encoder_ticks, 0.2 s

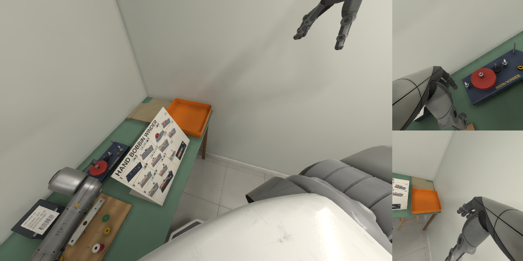R joints -28 91 75 112 101 -98 20, 383 -583 616, 0 0 -100, 100 0 0, 104, tips 9 -10 133, 25 112 135, 7 113 135, -11 113 131. L joints 11 36 -33 114 -1 -95 88, 554 335 94, 6 -4 -100, -67 -74 -1, 41, tips 13 -12 130, 16 -90 132, 6 -47 80, -11 -44 71. Torso joints 840. Base. Camera 123 -36 736, 59 -29 -76, -45 -90 0
1734,3088,2901,3327,3196,932,2275,104,9,-10,133,25,112,135,7,113,135,-11,113,131,2178,2463,1675,3347,2041,962,3046,41,13,-12,130,16,-90,132,6,-47,80,-11,-44,71,840,0,0,2048

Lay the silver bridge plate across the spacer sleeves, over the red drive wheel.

1734,3088,2900,3327,3196,933,2275,104,9,-10,133,25,112,135,7,113,135,-11,113,131,2086,2493,1687,3420,2022,999,3058,28,15,-22,122,16,-81,123,7,-47,81,-11,-44,71,840,0,0,2048
